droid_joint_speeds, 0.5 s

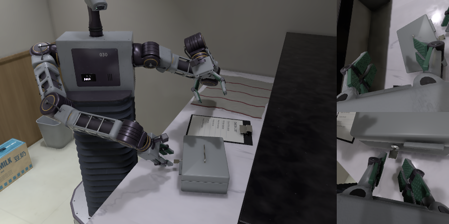R joints 65 -17 -60 47 -94 83 -19, 518 308 974, -37 54 -75, 85 -13 -51, 37. L joints -29 62 62 141 -116 92 4, 432 488 1199, 70 20 -68, -12 -91 -39, 90. Torso joints 369. Camera 1341 252 1638, -87 7 -49, 7 100 1

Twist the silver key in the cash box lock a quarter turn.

[-0.01, -0.03, -0.02, -0.03, -0.01, -0.03, -0.01, 0.69, 0.00, 0.00, 0.00, 0.00, 0.00, 0.00, 0.00, 0.19, 0.000]
